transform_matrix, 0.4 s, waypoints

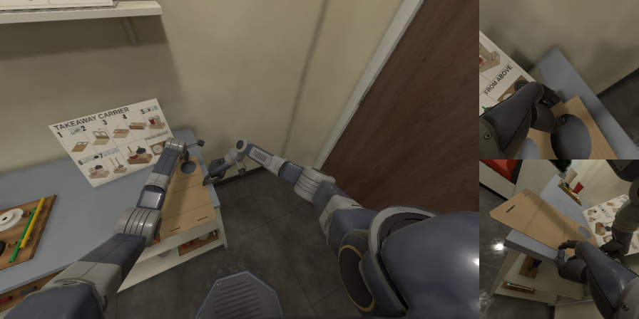R 563 -18 1, 1 12 -99, 5 99 12, 0, tips 33 78 95, 29 111 121, 6 40 64, -10 37 59, -22 37 55. L 718 119 16, 0 0 -100, -99 -16 0, 11, tips 15 -34 125, 21 -60 126, 4 -60 125, -13 -60 121, -28 -62 109. Base. Camera 111 -19 657, 64 -16 -75, -24 -97 0
right matrix: -0.999 0.048 0.006 0.563 0.048 0.991 0.124 -0.018 0.000 0.124 -0.992 0.001; gripper: 0.000; thumb: 0.033 0.078 0.095; index: 0.029 0.111 0.121; middle: 0.006 0.040 0.064; ring: -0.010 0.037 0.059; little: -0.022 0.037 0.055
left matrix: 0.156 -0.988 0.001 0.718 -0.988 -0.156 0.005 0.119 -0.005 -0.001 -1.000 0.016; gripper: 0.011; thumb: 0.015 -0.034 0.125; index: 0.021 -0.060 0.126; middle: 0.004 -0.060 0.125; ring: -0.013 -0.060 0.121; little: -0.028 -0.062 0.109
base: 0.000 0.000 0.000

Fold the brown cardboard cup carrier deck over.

right matrix: -0.999 0.049 0.009 0.563 0.050 0.992 0.120 -0.018 -0.003 0.120 -0.993 -0.005; index: 0.029 0.110 0.121; ring: -0.010 0.038 0.059
left matrix: 0.156 -0.988 0.000 0.718 -0.988 -0.156 0.005 0.119 -0.005 0.000 -1.000 0.016; index: 0.021 -0.059 0.125; ring: -0.013 -0.060 0.122; little: -0.028 -0.063 0.109
